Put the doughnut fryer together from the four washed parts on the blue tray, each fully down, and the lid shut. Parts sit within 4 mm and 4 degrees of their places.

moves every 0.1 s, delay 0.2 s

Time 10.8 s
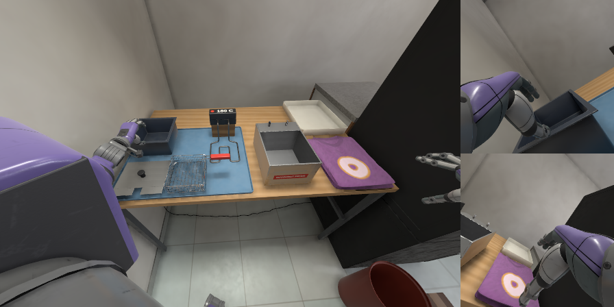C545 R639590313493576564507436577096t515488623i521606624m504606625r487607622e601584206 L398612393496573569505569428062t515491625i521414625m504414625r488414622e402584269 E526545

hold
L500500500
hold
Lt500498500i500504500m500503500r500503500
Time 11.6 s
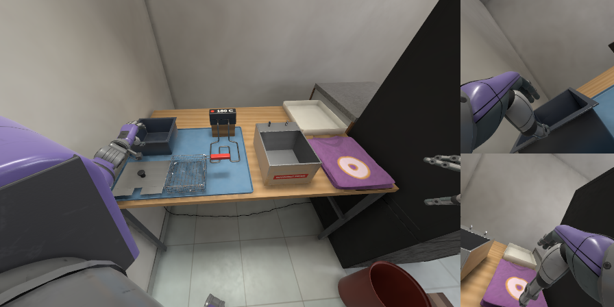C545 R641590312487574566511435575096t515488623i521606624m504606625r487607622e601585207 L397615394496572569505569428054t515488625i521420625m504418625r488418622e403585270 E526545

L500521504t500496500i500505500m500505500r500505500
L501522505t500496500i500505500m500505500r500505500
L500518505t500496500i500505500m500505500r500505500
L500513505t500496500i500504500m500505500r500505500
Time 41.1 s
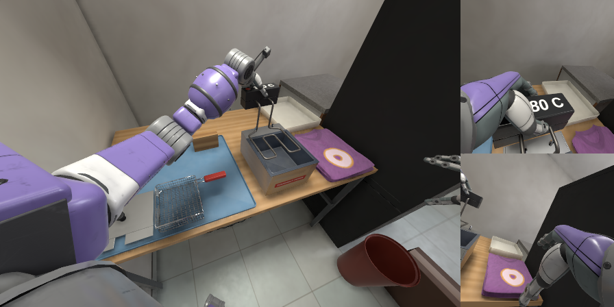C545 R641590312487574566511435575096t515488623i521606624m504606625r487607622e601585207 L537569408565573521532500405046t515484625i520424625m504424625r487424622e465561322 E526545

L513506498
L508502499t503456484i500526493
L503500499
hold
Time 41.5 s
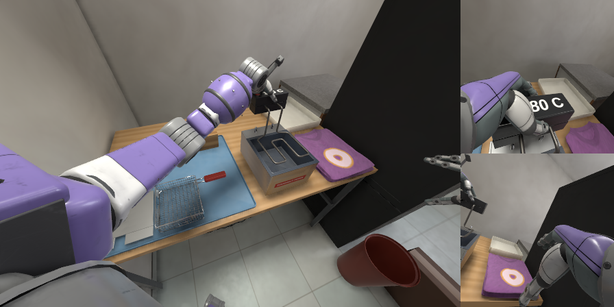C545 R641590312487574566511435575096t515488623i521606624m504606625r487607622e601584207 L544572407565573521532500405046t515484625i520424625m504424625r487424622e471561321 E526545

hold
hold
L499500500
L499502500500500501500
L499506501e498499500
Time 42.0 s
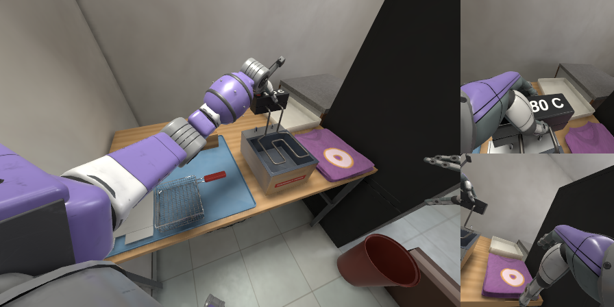C545 R641590312487574566511435575096t515488623i521606624m504606625r487607622e601585207 L544572407565573521532500405046t514484625i521424625m504424626r487423622e471562321 E526545

L500512501e499501499
L500519501e500506497
L500527500e500510496
L500531499e500512495
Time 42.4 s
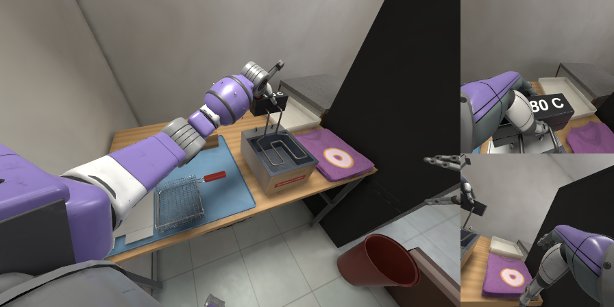C545 R641590313487574566511435575096t515488623i521606624m504606625r487607622e601585207 L544577408564574522532500405046t514484625i521424625m504424626r487423622e471563320 E526545

L500530499e501511495
L499528499e502509495
L499524500e502507496
L499520500e502505497
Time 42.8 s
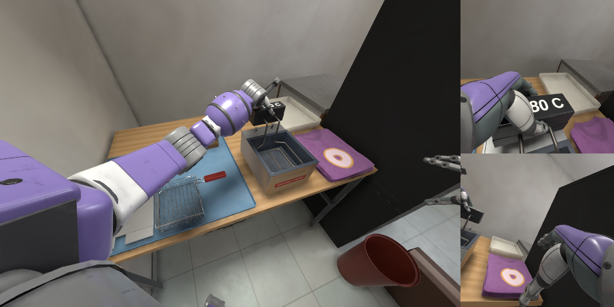C545 R641590312487574566511435575096t515488623i521606624m504606625r487607622e601584207 L544591408564574521532500405046t514484625i521424625m504424626r487423622e471568317 E526545

L500517499e502505498
L500512499e502503498
L499510499e502502499
L500504500e501501500
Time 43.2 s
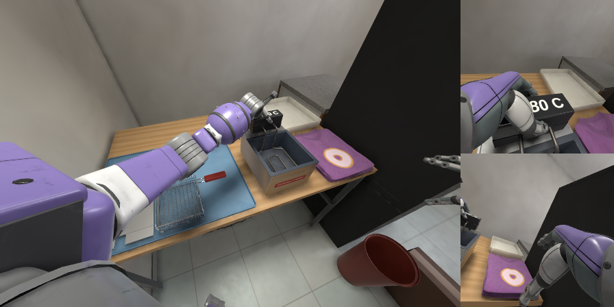C545 R641590312487574566511435575096t515488623i521606624m504606625r487607622e601585207 L544600408564574522532500405046t514484625i521424625m504424626r487423622e472570316 E526545

L499503500499499501500e501501500
L499502499e501500500
hold
hold
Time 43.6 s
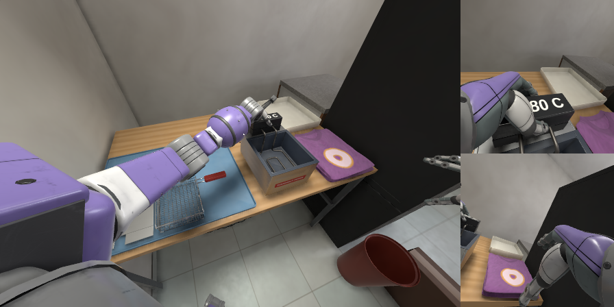C545 R641590312487574566511435575096t515488623i521606624m504606625r487607622e601585207 L544602408564574522532500405046t514484625i521424625m504424626r487423622e472570316 E526545

hold
Rm500499500 L500501500
Ri498500500m500485500r500492501 L500501500500500500500
Ri496500500m500453485r500462496
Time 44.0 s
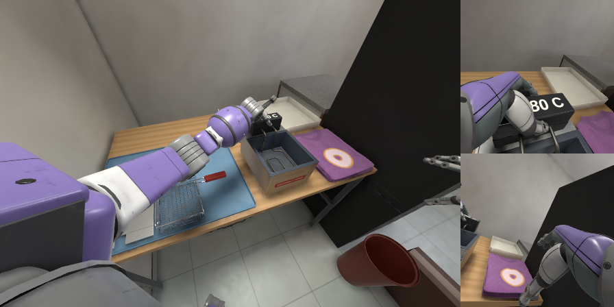C545 R641590313487574566511435575096t515488623i521606624m504606625r487607622e601585207 L544602408564574522532500405046t515484625i521424625m504424626r487423622e473570316 E526545

Ri495500500m501445465r502437471
Rm502457453r502446450
Ri498500500m502481464r503471453
Rr501495472
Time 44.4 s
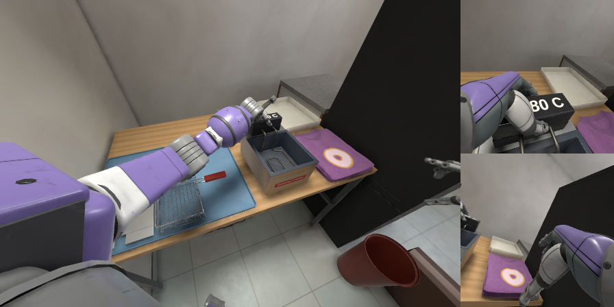C545 R641590312487574566511435575074t515488623i516605624m505549593r489545595e601585207 L544602408564574522532500405046t515484625i521424625m504424626r487423622e472570316 E526545

Rm501499494
Rm500500498r500501495
Rr500500498 L500499500
hold
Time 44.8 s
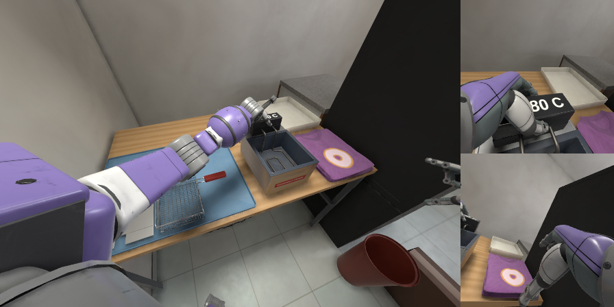C545 R641590312487574566511435575072t515488623i516606624m506544575r490540567e601585207 L544602408564574522532500405046t515484625i521424625m504424626r487423622e472570316 E526545

hold
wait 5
R493500502500498499500t500503501i500497501 L500500500t503468491i500518496m500511497r501505499
R485500505500496497500t500505502i500495502m500500499 Lt501490499i500505500m500503500r500502500
R474501510499493494500t500519504i500481504m500500497r500500498 Lt500501500i500499500m500499500r500499500
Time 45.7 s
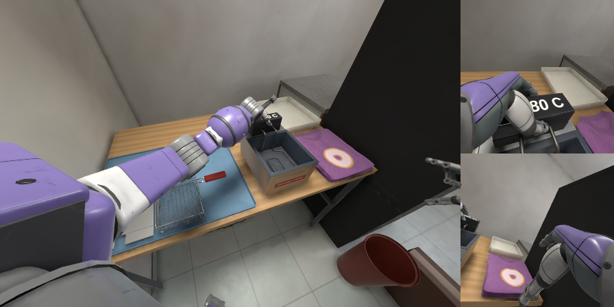C545 R641590313487574566511435575072t515488623i516605624m506544575r490540566e601585207 L544602408564574522532500405046t515484625i521424625m504424626r487423622e472570316 E526545

R463501514499490491500t500502501i500497501m500499500r500500499 Lt500501500i500498500m500498500r500498500
R454500517499488490500i500504499m500500501r500500501 L500499500t500501500i500498500m500498500r500498500
R447500519498486488500r500500501 L500497500t500501500i500498500m500498500r500497500
R445500520499485487500 L498490499t500506500i500494500m500495500r500494500
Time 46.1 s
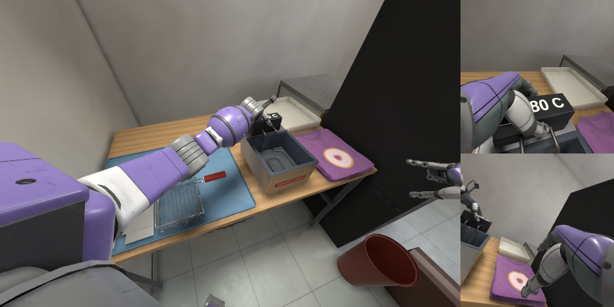C545 R627590317487576564495435576056t515497626i516593627m506543573r490540565e600586209 L544602408564574522532500405051t515487625i521422625m504422626r487422622e472570316 E526545

R443501521499485488500 L496484499t500509500i500489500m500490500r500490500
R444502520498485488500 L489479499t500510500i500488500m500488500r500488500
R445502520499485488500 L481476499t500506500i500493500m500493500r500493499
R445503520499485488500 L469478500501499500500t500502500i500499500
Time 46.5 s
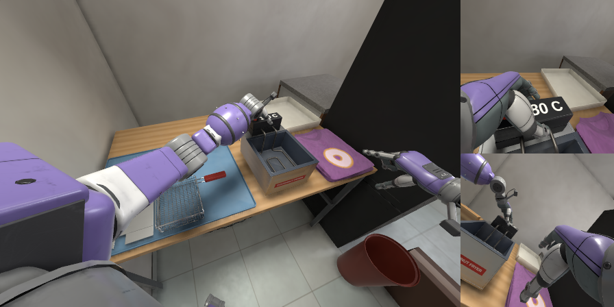C545 R603590326488580559466441573065t515492624i516601625m506544574r490540566e598587215 L543597407564574522532500405065t515494625i521413626m504414626r487414622e469570317 E526545

R445503520499486488500 L459482500i500501500
R444503520499485488500 L450488500500499501500
R444504520498485488500 L444491500501499501500e453502496
R444506520498485488500 L441494500501499501500e451500494
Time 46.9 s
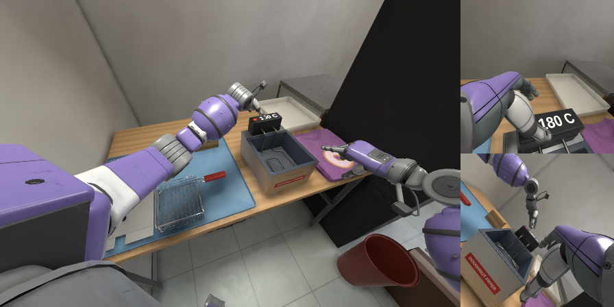C545 R578592335491583555440451564065t515492624i516602625m506544574r490540566e595587227 L528587407563574523534501406073t515497625i521410626m504409626r487409621e455572317 E526545

R444506520499485488500 L441496500501498500500e453499491
R444507520499485487500 L441498500
R445507519499486487500 L442498500500499500500
R445507519499486488500 L442498500501499501500
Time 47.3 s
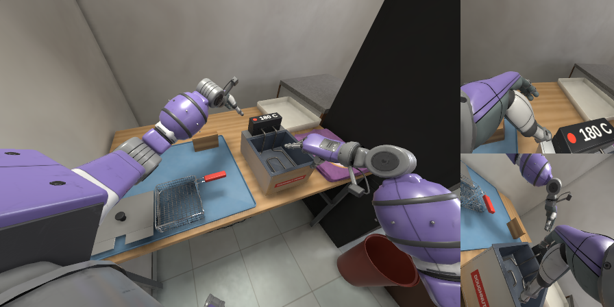C545 R554595344495586551419466548065t515492624i516602625m506544574r490540566e588585244 L502585407562574526536503407073t515497625i521410626m504409626r487409621e434571313 E526545

R444508520499485488500 L441499500501498501500
R444509520498485488500 L440501500501498501500
R446509519498486488500 L444502500
R450508518499487489500 L448502500501499500500e469485485
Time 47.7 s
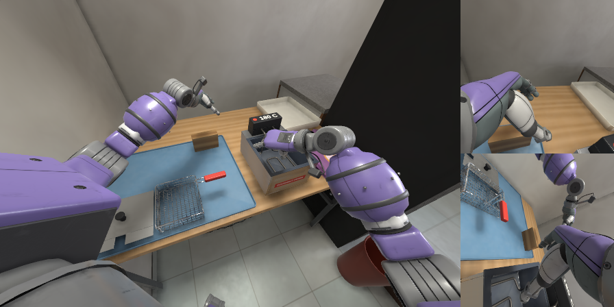C545 R530598352500587549406484529065t515492624i516602625m506544574r490540566e576580261 L476585407561574529538505408073t515497625i521410626m504409626r487409621e417568306 E526545

R458506515500489491500 L456502500501498500500
R470504510500492494500e482481520 L467502500
R482503506500496496500e494482513 L481502500
R493502503500498498500 L492501500
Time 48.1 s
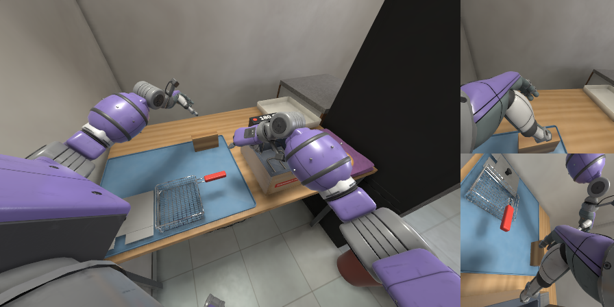C545 R509602359505587548401499511065t515492624i516602625m506544574r490540566e564571273 L455586407560574531540506409073t515497625i521410626m504409626r487409621e406563301 E526545

hold
hold
L500500500
hold
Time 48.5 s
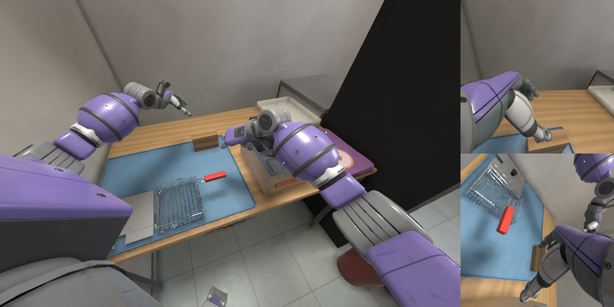C545 R506602360506587548400502508065t515492624i516602625m506544574r490540566e563569275 L451586407560574531540506409073t515497625i521410626m504409626r487409621e405562300 E526545

B500497505
B499491514
B498484524
B497478533
B497473541
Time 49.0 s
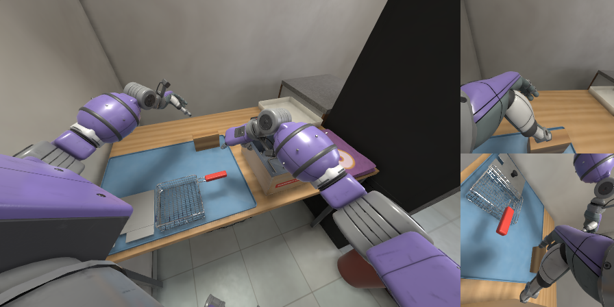C545 R507602360506587548400502509065t515492624i516602625m506544574r490540566e564569274 L452586407560574531540506409073t515497625i521410626m504409626r487409621e406562298 E526545

B497469547
B497468549
B497466553
B497465554
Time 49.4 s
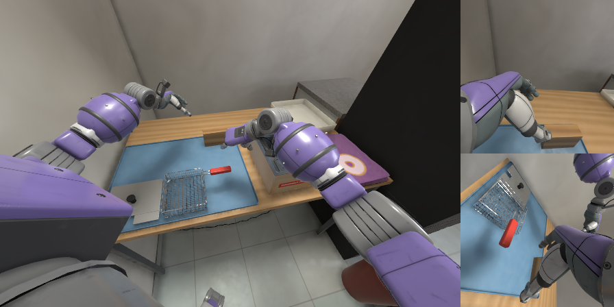C545 R506602360506587548400502509065t515492624i516602625m506544574r490540566e563569275 L451586407560574531540506409073t515497625i521410626m504409626r487409621e405562297 E526545

B497467550
B497470546
B497474541
B497478534
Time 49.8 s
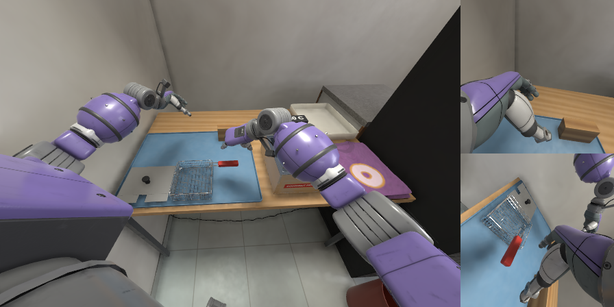C545 R506602361506587548400502509065t515492624i516602625m506544574r490540566e563569275 L451586407560574531540506409073t515497625i521410626m504409626r487409621e405562298 E526545

B498483526
B499490516
hold
hold
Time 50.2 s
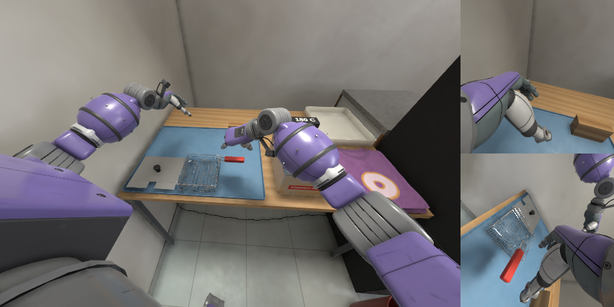C545 R506602361506587548400502509065t515492624i516602625m506544574r490540566e563569275 L451586407560574531540506409073t515497625i521410626m504409626r487409621e405562300 E526545

hold
hold
hold
hold
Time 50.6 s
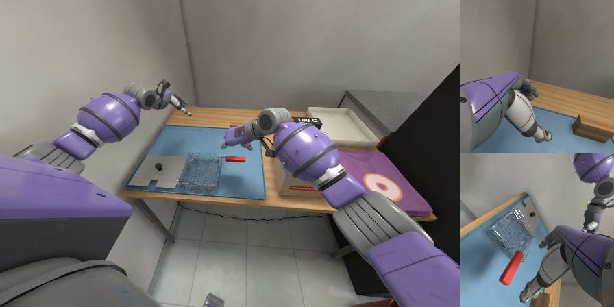C545 R506602360506587548400502509065t515492624i516602625m506544574r490540566e563569274 L451586407560574531540506409073t515497625i521410626m504409626r487409621e405562300 E526545

hold
R500504500
R500508500e502499500
R500514501e503497501
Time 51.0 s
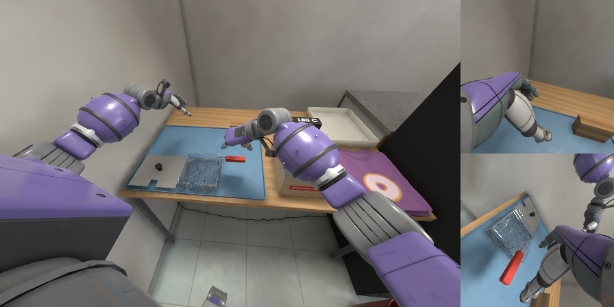C545 R506602360506587548400502509065t515492624i516602625m506544574r490540566e563569274 L451586407560574531540506409073t515497625i521410626m504409626r487409621e405562300 E526545

R500518502e502497501
R500523502e501499500
R500523502e500500501
R500520501e499499501
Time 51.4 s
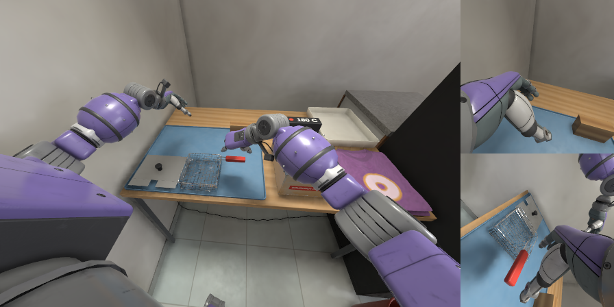C545 R506609361506587548400502508065t515492624i516602625m506544574r490540566e564568275 L451586407560574531540506409073t515497625i521410626m504409626r487409621e405562300 E526545

R500515501e500497501
R500510501e500496502
R500507500e500498501
Re500499501
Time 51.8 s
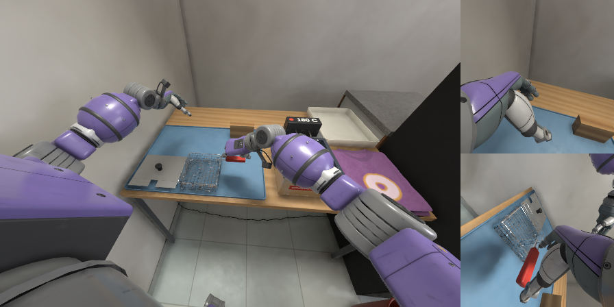C545 R506617362506587548400502509065t515492624i516602625m506544574r490540566e563567275 L451586407560574531540506409073t515497625i521410626m504409626r487409621e405562300 E526545

hold
hold
Rt500506500i500495500
Rt500511500i500490500
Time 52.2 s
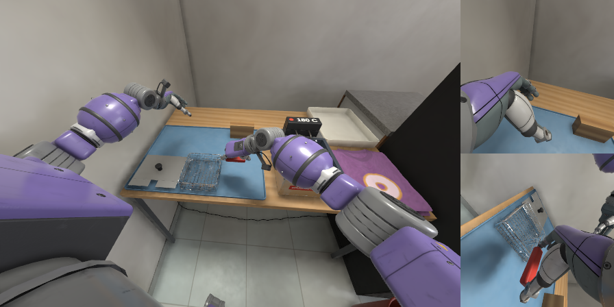C545 R506618362506587548400502508065t515492624i516602625m506544574r490540566e563567275 L451586407560574531540506409073t515497625i521410626m504409626r487409621e405562300 E526545

Rt500511500i500489500
Rt500508501i500491501m500500499r500500499
Rt501525501i501474502m500500497r500500497
Rt501542497i502458497
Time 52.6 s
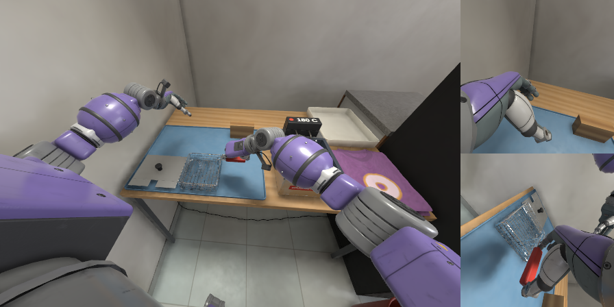C545 R506618362506587548400502508055t516499624i515595625m506544574r490540566e563567275 L451586407560574531540506409073t515497625i521410626m504409626r487409621e405562300 E526545

Rt502545495i503455495m500500497r500500497
Rt502546493i503454493m500500497r500500497
Rm500500497
Rm500500497r500500497
Rm500500497r500501497
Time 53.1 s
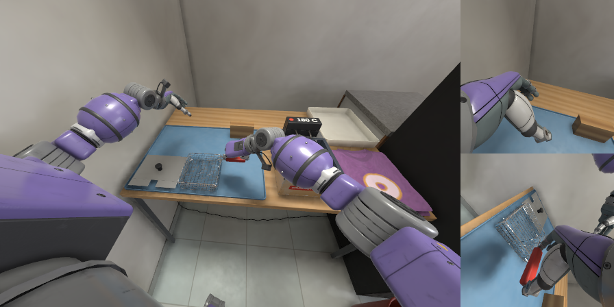C545 R506618361506587548400502508053t515501625i515594626m506544570r490540562e564567275 L451586407560574531540506409073t515497625i521410626m504409626r487409621e405562300 E526545

hold
Rm500500497r500501497
hold
R500499501m500500497r500501498
R500496500e503495502
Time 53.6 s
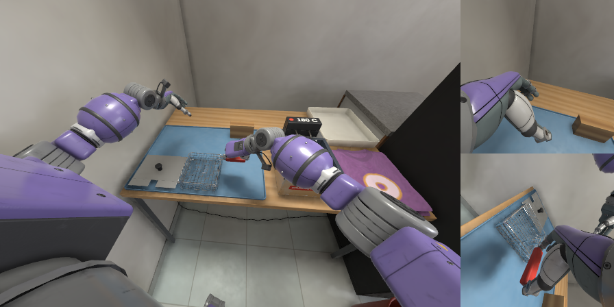C545 R506618361506587548400502508053t515501625i514594626m506544565r490541557e563567275 L451586407560574531540506409073t515497625i521410626m504409626r487409621e405562300 E526545

R501491499500501501500e508491503
R503487499500502501500m500501499r500501500e511489502
R506482497500504501500
R510477494500506501500
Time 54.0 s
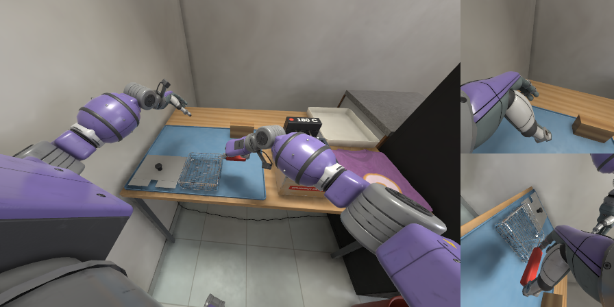C545 R507615361507587548401502510053t514501625i515593626m506544563r490542556e566564276 L451586407560574531540506409073t515497625i521410626m504409626r487409621e405562300 E526545

R515473491500510501500
R519471489500512501500
R523468486500515501500
R526467485500518501500
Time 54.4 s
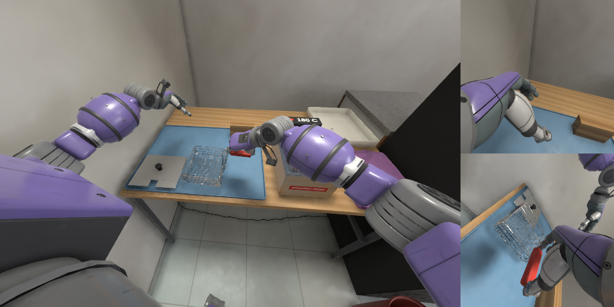C545 R513604358513587547403502523053t514501625i515593626m506545563r490543556e577559274 L451586407560574531540506409073t515497625i521410626m504409626r487409621e405562300 E526545

R528468484499519501500
R529467484499519501500
R529467484500519501500
R529467484500519500500
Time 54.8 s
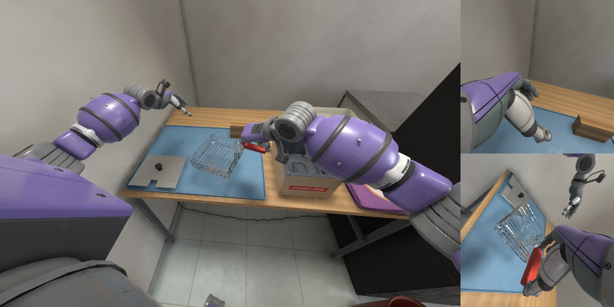C545 R526590350525588541413502549053t513501625i515593626m506545563r490543556e588554269 L451586407560574531540506409073t515497625i521410626m504409626r487409621e405562300 E526545

R530467483500520500500
R529467484500520501500
R529467484500520501500
R529467484500519500500t505546493
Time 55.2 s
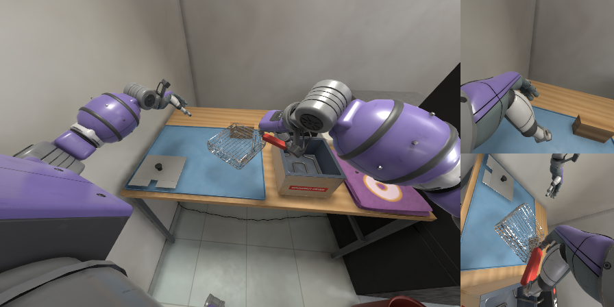C545 R540575343536588532431502573053t513501625i515593626m506545563r490543556e595548265 L451586407560574531540506409073t515497625i521410626m504409626r487409621e405562300 E526545

R529469485499519500500e511479494
R530470484499520500500
R530475484500519500500
R530483485500519500500
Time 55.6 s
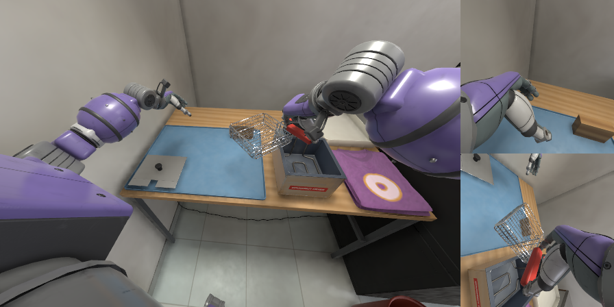C545 R553562335544588519455503589053t514501625i515593626m506545563r490543556e600540262 L451586407560574531540506409073t515497625i521410626m504409626r487409621e405562300 E526545

R529493485500519500500
R529503485500519500500
R527514486500517500500
R524521487501515500500
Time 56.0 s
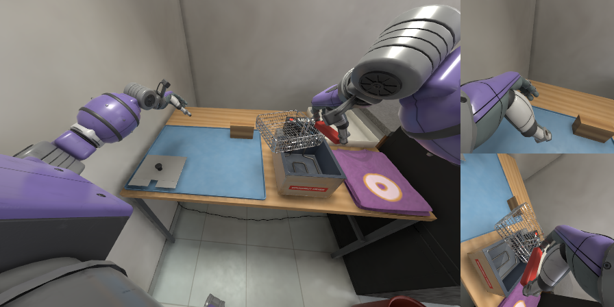C545 R566558328548588506483503598053t514501625i515593626m506545563r490543556e604538258 L451586407560574531540506409073t515497625i521410626m504409626r487409621e405562300 E526545

R521523489501514500500
R517522491500511499500
R511518494500507499500
R508514496501505500500
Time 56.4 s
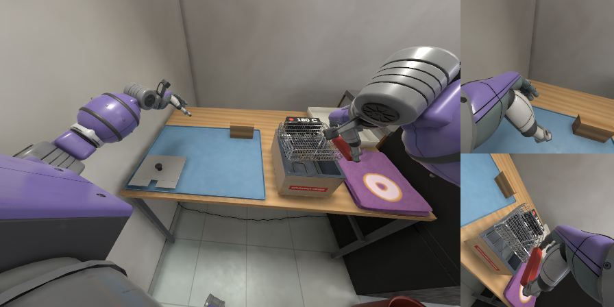C545 R575568323548588496503503600053t514501625i515593626m506545563r490543556e607543253 L451586407560574531540506409073t515497625i521410626m504409626r487409621e405562300 E526545

R504508498501503500500
R502503499
hold
Rt506547494
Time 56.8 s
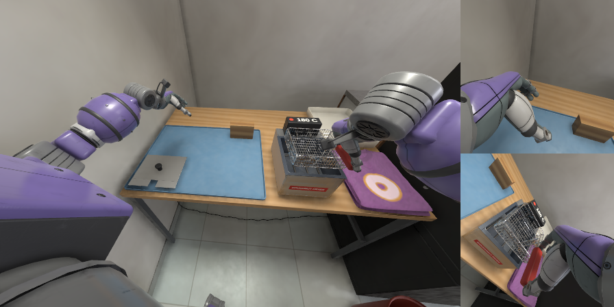C545 R578572322548587493508504600053t514501625i515593626m506545563r490543556e608545252 L451586407560574531540506409073t515497625i521410626m504409626r487409621e405562300 E526545

R500499500502500500500
hold
hold
R499502500e501497500
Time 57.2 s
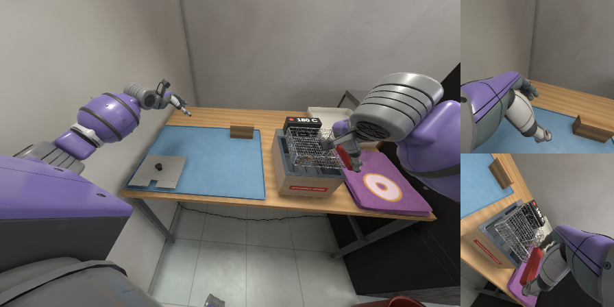C545 R578572322548588494508503600053t516500625i515593626m506545563r490543556e608545251 L451586407560574531540506409073t515497625i521410626m504409626r487409621e405562300 E526545

R499504500501500499500t503547493
R500505500
R500507499502499499500
R499511499
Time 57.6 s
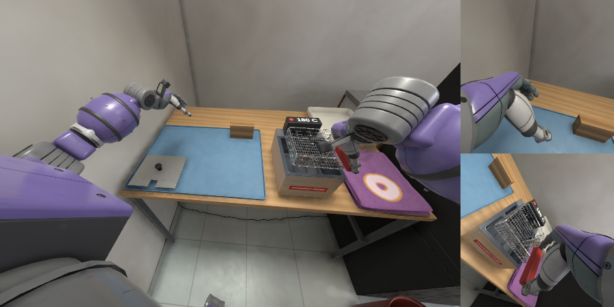C545 R578573322549587494508502600053t516500625i515593626m506545563r490543556e608545251 L451586407560574531540506409073t515497625i521410626m504409626r487409621e405562300 E526545

R499513500502499499500
R500514500
R500515500
R500514500
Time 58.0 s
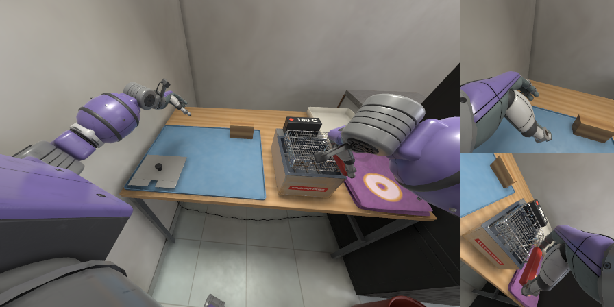C545 R578579321550587496507501600053t516500625i515593626m506545563r490543556e608548250 L451586407560574531540506409073t515497625i521410626m504409626r487409621e405562300 E526545

R499512500
R500508500
R500505500t502547493
R500502500
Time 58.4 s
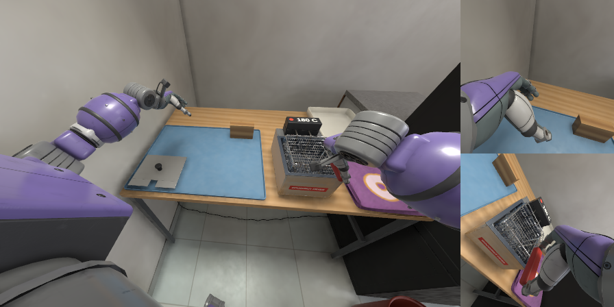C545 R578584321550587496507501600053t516500625i515593626m506545563r490543556e608551249 L451586407560574531540506409073t515497625i521410626m504409626r487409621e405562300 E526545

hold
hold
R499502500
R499506500502500500500
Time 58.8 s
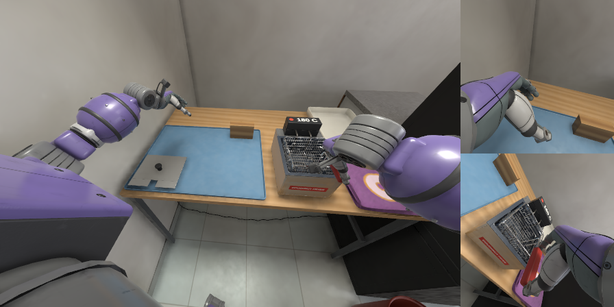C545 R578585321550587496507501600053t514501625i515593626m506545563r490543556e608551249 L451586407560574531540506409073t515497625i521410626m504409626r487409621e405562300 E526545

R500512500502500501500
R500516499
R500523499501501501500
R500526500
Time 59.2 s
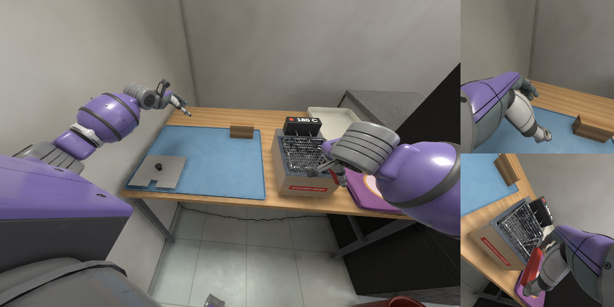C545 R577590321549587496507500600053t514501625i515593626m506545563r490543556e608554248 L451586407560574531540506409073t515497625i521410626m504409626r487409621e405562300 E526545

R499525500
R499521500e498506498
R500515500
R500509500
